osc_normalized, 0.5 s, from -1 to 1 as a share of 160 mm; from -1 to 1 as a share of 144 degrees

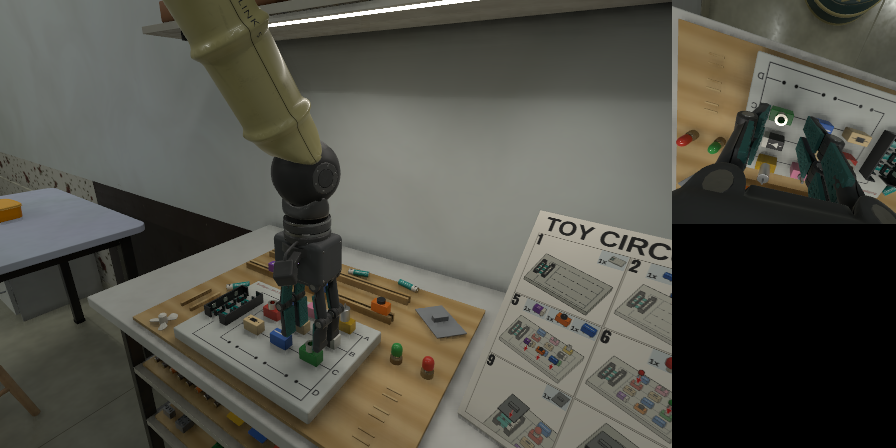R 622 -511 889, 0 -1 -100, 46 89 0, 46. Camera 197 -602 1213, 93 12 -35, 13 -99 1

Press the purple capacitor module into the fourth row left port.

[0.557, 0.278, 0.156, 0.000, 0.000, 0.000, 0.17]
